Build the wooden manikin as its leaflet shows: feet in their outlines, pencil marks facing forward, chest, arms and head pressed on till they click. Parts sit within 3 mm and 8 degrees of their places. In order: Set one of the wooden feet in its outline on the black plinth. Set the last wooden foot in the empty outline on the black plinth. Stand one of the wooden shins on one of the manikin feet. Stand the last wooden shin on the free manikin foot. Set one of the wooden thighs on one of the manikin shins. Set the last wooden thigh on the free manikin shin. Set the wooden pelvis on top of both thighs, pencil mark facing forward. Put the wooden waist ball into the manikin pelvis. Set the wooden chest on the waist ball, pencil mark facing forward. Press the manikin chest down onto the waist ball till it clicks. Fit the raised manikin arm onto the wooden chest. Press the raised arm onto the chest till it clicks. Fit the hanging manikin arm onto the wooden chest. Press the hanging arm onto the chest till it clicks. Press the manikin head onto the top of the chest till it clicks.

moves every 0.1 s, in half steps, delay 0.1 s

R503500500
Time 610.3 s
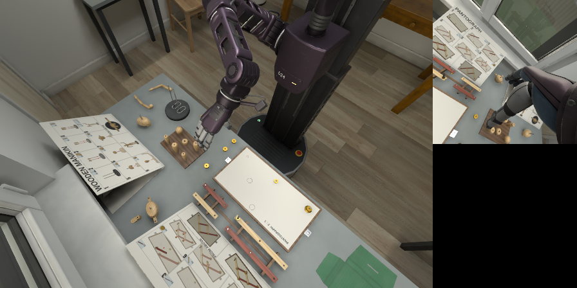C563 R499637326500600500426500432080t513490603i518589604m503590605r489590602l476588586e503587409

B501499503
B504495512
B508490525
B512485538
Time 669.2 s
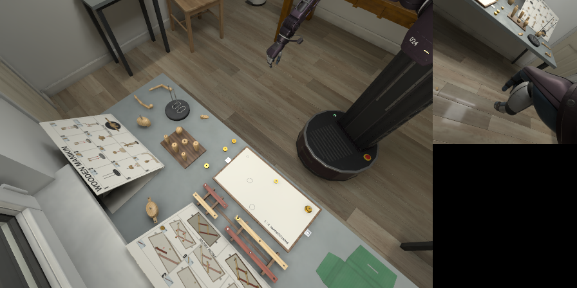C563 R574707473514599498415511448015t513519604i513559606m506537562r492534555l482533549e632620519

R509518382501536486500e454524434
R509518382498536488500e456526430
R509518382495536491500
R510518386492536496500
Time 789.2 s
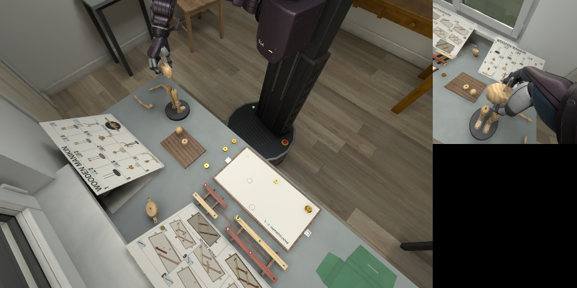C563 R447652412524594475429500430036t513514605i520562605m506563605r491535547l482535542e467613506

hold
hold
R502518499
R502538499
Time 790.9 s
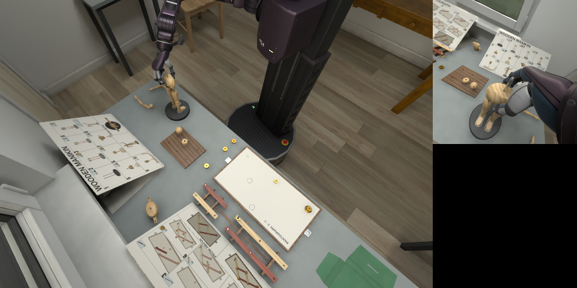C563 R447667412524594476430500429036t513514605i520562605m506563605r491535547l482535542e466620505

R503508500
R503508500
R503508500
R502508499
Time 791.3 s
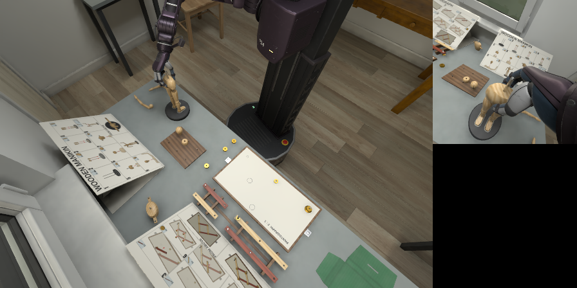C563 R447669412524594476431499428036t513514605i520562605m506563605r491535547l482535542e466621505

R502508499
R503508497
R503508500
R503508500
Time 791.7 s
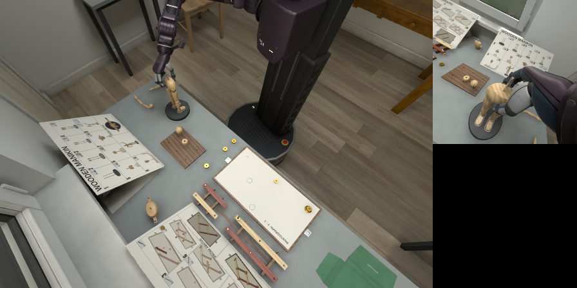C563 R447671412524594476431499428036t513514605i520562605m506563605r491535547l482535542e466622505

R503506500
hold
hold
hold
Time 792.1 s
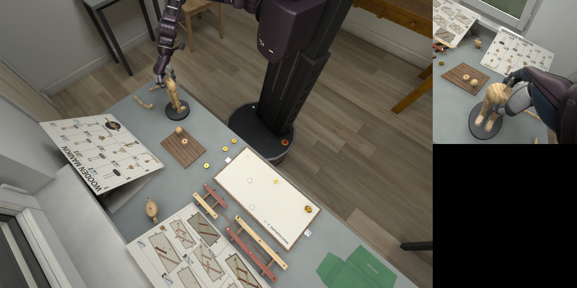C563 R447672412524594476431499428036t513514605i520562605m506563605r491535547l482535542e466622505

Rt501506499i500497499m500497499
Rt500501500i500499500m500499500
Rt500498500i500502500m500502500
Rt500496500i500504500m500504500
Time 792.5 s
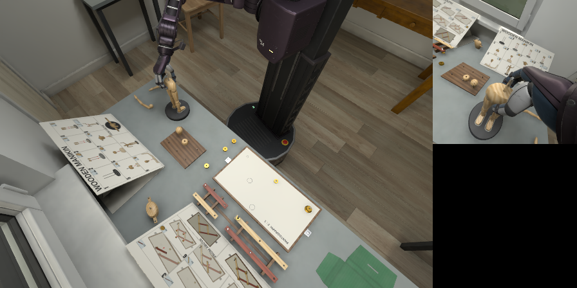C563 R447672412524594476431499428037t513513605i520563605m506564605r491535547l482535542e466622505

Rt500495500i500506500m500506500r500500501l500500501
Ri500505500r500498503
Rt500498500r500499505l500499503
Rl501498505
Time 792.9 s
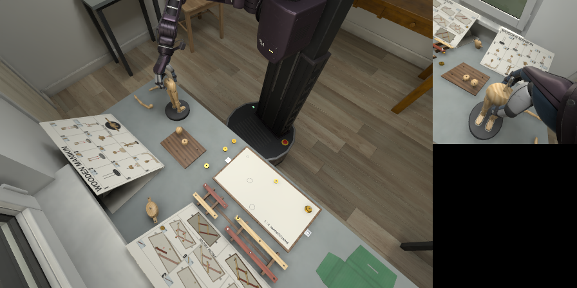C563 R447672412524594476431499428047t513509605i520569605m506569605r491534549l481535543e466622505

Rr500500502
Rr500501503l500500502
R500492500l500500501
R497474505r500500502l500499502
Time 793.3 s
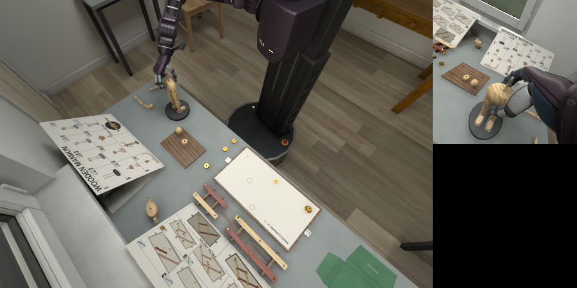C563 R447672412524594476431499428048t513508605i520569605m506570605r491534553l482534548e466622505

R496456498501500502500l501499502e500476497
R504444476505496506500r500500501e495464478
R516444443508494509500r500500501
R527452416509492511500
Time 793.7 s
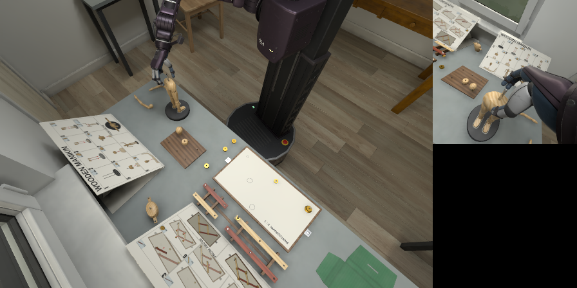C563 R447664410522595478432499427048t513508605i520569605m506570605r491534555l482533550e465618504

R533462398510492512500r500499501
R536480393511490514500
R538498394510490515500e497480389
R536522398510490515500e504490391
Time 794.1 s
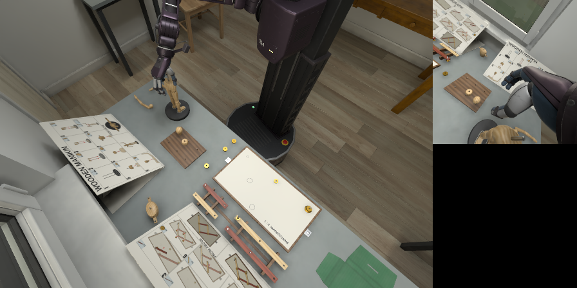C563 R453658388514598487437499422048t513508605i520569605m506570605r491534556l482533550e463611480

R532546409508490516500
R526572430511490517500
R521592450510490515500
R515604465510490515500
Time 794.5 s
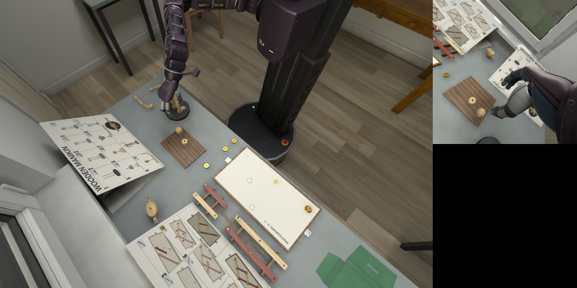C563 R458668374505600494442498418048t513508605i520569605m506570605r491534556l482533550e464613465

R513608471507490515500e511552447
R513610471509490514500
R513608471509490514500
R513602474509492514500
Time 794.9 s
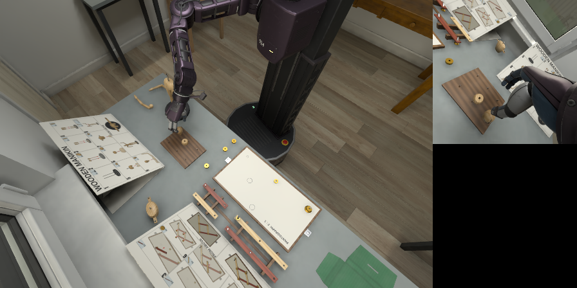C563 R459689368496600501448499414048t513508605i520569605m506570605r491534556l482533550e466623454

R511592478509492514500
R509574482506494511500
R507550487504496507500
R505528493
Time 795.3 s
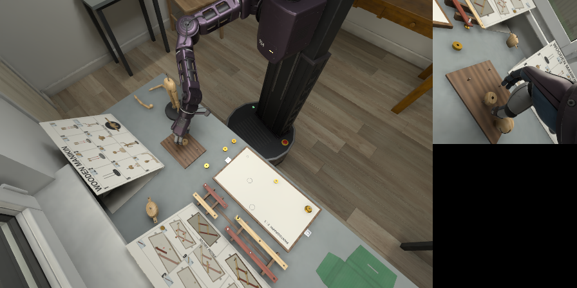C563 R461706364489599505453499412048t513508605i520569605m506570605r491534556l482533550e471635445

hold
hold
hold
R503498500
Rt500503500i500497500m500497500e500492497
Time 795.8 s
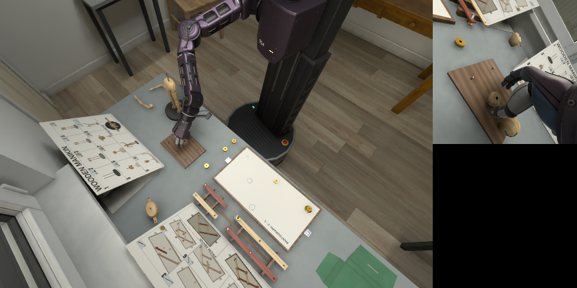C563 R461708364488599506453499412048t513508605i520569605m506570605r491534556l482533550e472637444

R501510502500498500500i500498500m500498500r500500499
R501524502t500502500i500498500m500498500r500501500
R501532502t500503500i500498500m500498500r500500499
R503530500t499501500i500499500m500499500r500500501
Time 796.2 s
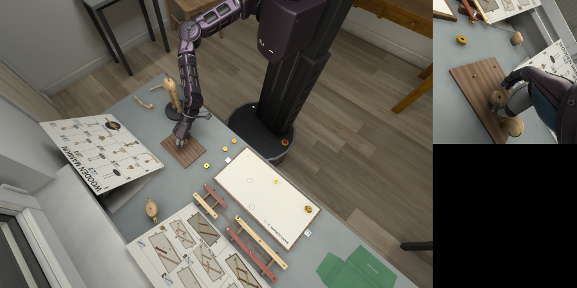C563 R461712364488599506454499411044t513511605i520567605m506568605r491534555l482533550e472638443

R503520500t500504500i500498500m500498500r500500499
Rt499500500i500501500m499500500r500500501
Rr501500500
Rt500499500i500501500r500500501
hold
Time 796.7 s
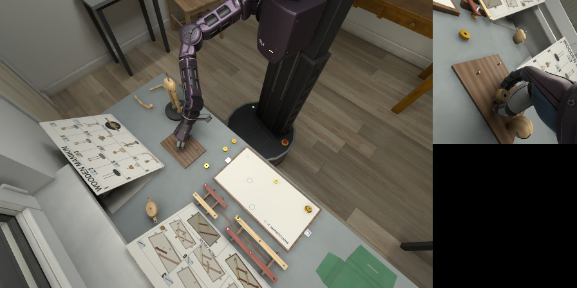C563 R461715364488599506454499411041t513512605i520567605m505567605r492534556l482533550e473641443

Rm501500500
hold
R500498500r500500499
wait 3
Rt500505500i500495500m500495500
hold
Rt500505500i500495500m500495500
Rt500505500i500495500m500495500
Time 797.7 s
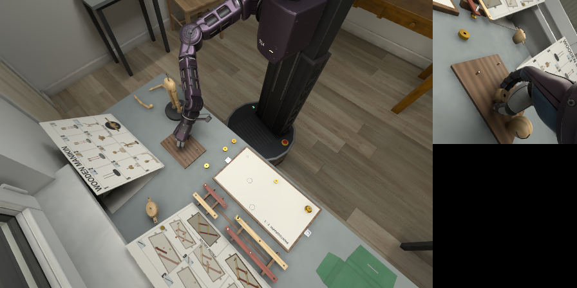C563 R461715364488599506454499411033t513516605i520563605m506562605r492534555l482533550e473641443

Rt500505500i500495500m500495500
Rt500505500i500495500m500495500
Rt500500499i500495500m500499500
Rt500505499i500499500m500498499
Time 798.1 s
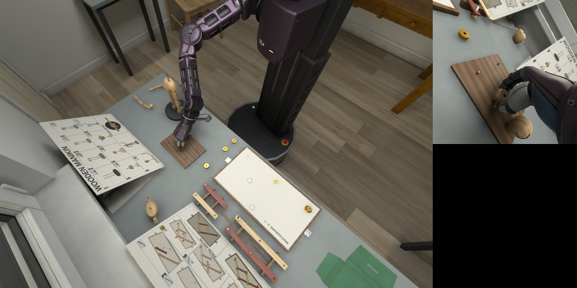C563 R461715364488599506454499411026t513519605i520558606m506558606r492534555l482533550e473641443

Rt500510497i499498499m500496498r500500498l500500498
Rt500510498
Ri499498499r500500497l501500498
Rt500507499m499495499l501500498
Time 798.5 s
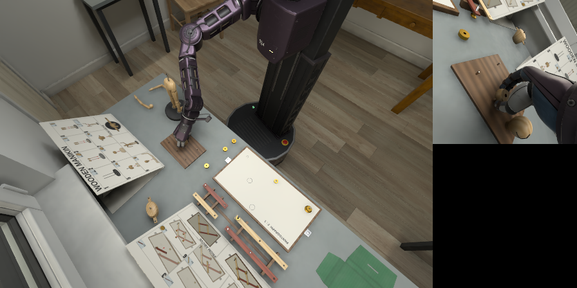C563 R461715364488599506454499411024t513521604i520557605m506559605r492534554l482533548e473641443

Ri500497500r500500498
Rr500500498l500500498
hold
R503496500r500500498l500501498
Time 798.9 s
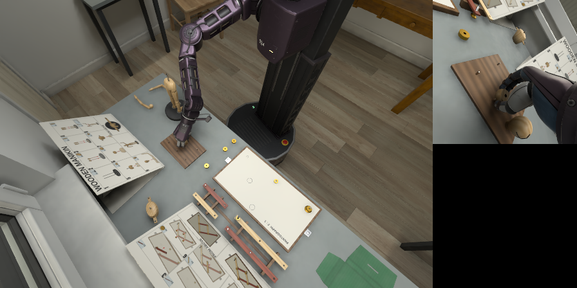C563 R461715364488599506454499411024t513521604i520557605m505559606r492534551l483533546e473641443

R503482500
R501462502
R499438506
R497418513r500501499l500501499e480440519
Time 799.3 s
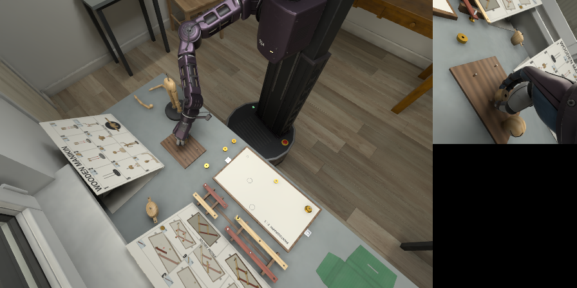C563 R461710364488599506454499411024t513521604i520557605m505559606r492534550l482534544e472639443

R495402519500502500500e477428529
R495394525501504502500e478424533
R496388527e483426537
R494386528502504499500r499501499e488426536
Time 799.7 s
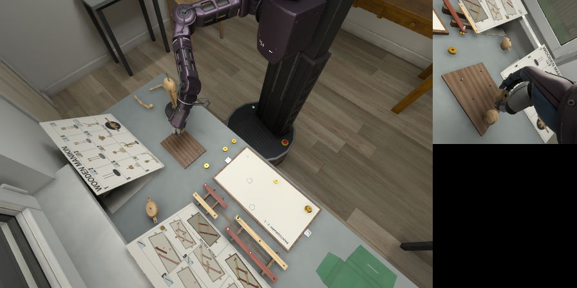C563 R459688369487599506452499412024t513521604i520557605m505559606r492534549l482535544e467623451

R496386529502504499500e492428538
R492390532502504499500e494434541
R490402547502504499500e495438553
R483416568502506499500
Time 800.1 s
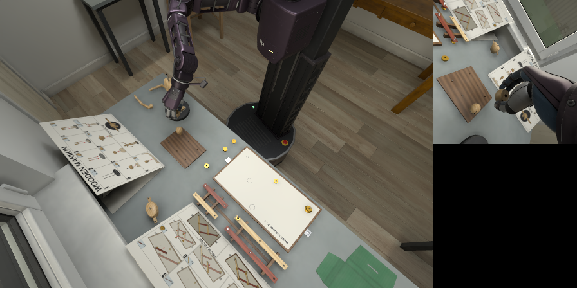C563 R458669375488599506450499413024t513521604i520557605m505559606r491535548l482535543e466613457

R478446587
R474470601501504502500
R474482601501504502500
R477476591
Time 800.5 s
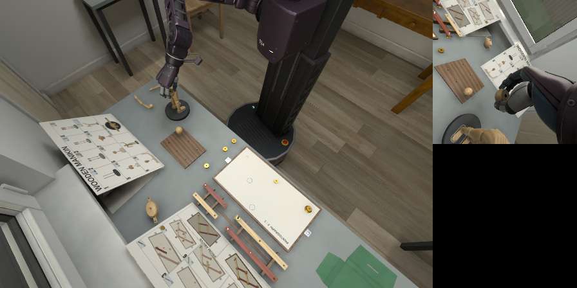C563 R453660392487599507448499415024t513521604i520557605m505559606r491535548l482535543e464605473

R483468571502504499500e507484572
R487462557
R490460544
R490460539
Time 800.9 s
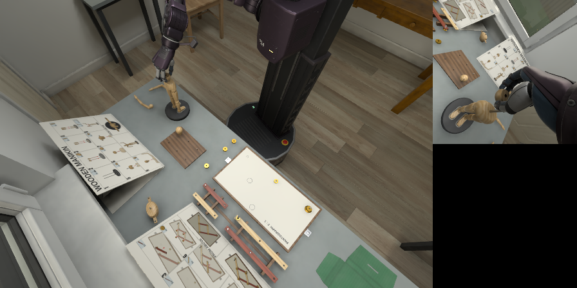C563 R449652407488599507446500416024t513521604i520557605m505559606r491535548l482535543e465603491

R493480529500502500500
R496504521
R499514511
hold
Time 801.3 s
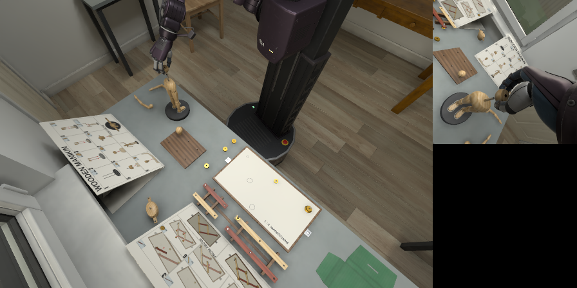C563 R447651412488599507445499416024t513521604i520557605m505559606r491535548l482535543e466603495

hold
hold
R503500497
R505504496
R506508495499500498500
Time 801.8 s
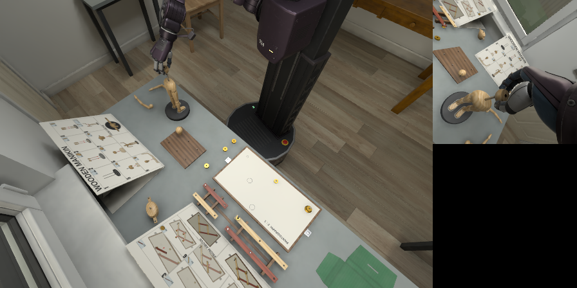C563 R448652412488599507445500416024t513521604i520557605m505559606r491535548l482535543e466603496

R506510495
R505510496499502498500
R503508497t499507499i499497499m501494498
R504508499
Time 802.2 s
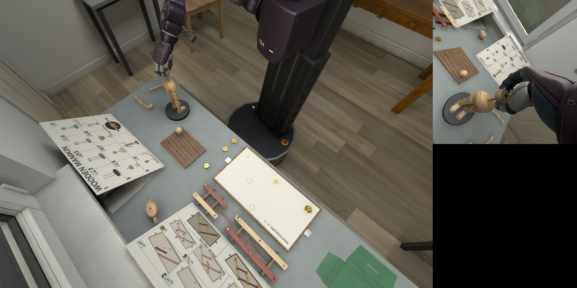C563 R448654411489599507444500417024t513521605i520557605m505558605r491535548l482535543e466604495

R504508499
R503508500
R502508499
hold
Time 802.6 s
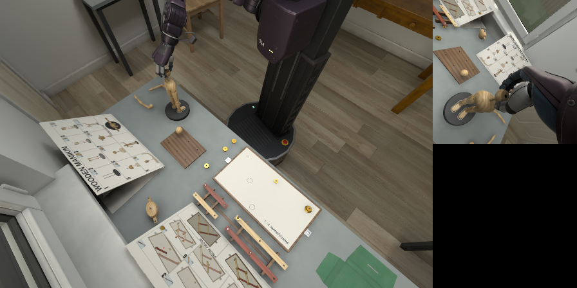C563 R448656411489599507444500417024t512520605i519556605m506558605r491535548l482535543e465605495

hold
hold
R503518500498498501500
R503538500
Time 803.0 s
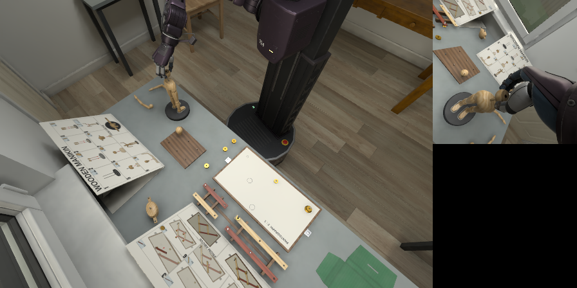C563 R448657411489599506445499417024t512520605i519556605m506558605r491535548l482535543e465606495

R503544500
R502534499499500498500
R502520499t501508498i500499500m499496499
Re500500500
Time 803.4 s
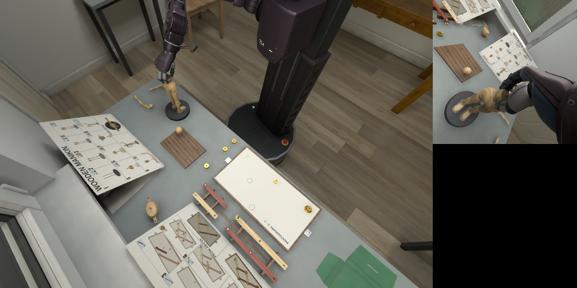C563 R448664411490599505445499416024t512520605i519556605m506558605r491535548l482535543e464609495

R503500500
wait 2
Rt500504499m500497499
Rt500500501i500499500m500499500
Rt500498500i500502500m500502500
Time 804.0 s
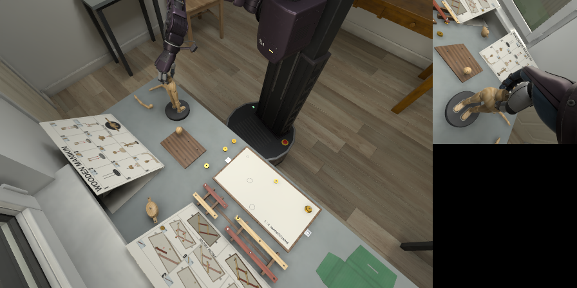C563 R448664411490599505445499416024t512521604i520557605m505558605r491535548l482535543e464609495

Rt500496500i500505500m500505500
Rt500490499i500512500m500511500r500500501l500500501
Rt500484500i500516500m500515500l500500503
Rt501488500m500511500r500499505l500499502
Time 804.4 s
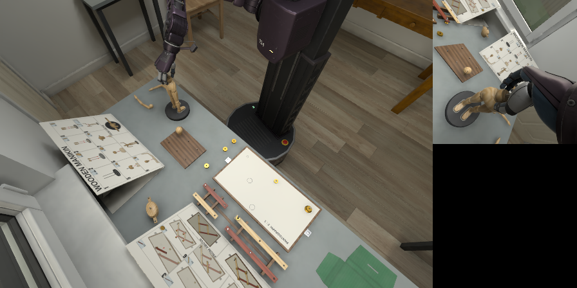C563 R448664411490599505445499416034t512516605i520562605m505564606r491535548l482535544e464609495

Rl501498503
Rl501498503
Rr500500502
Rr500500502
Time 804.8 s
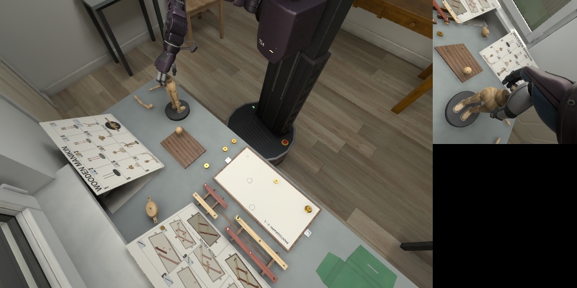C563 R448664411490599505445499416058t513504605i520574605m505575606r491534554l482532548e464609495

Rl500500501
R504490499l500500501
R506474498r500500501
R506456498l500500501
R506442498
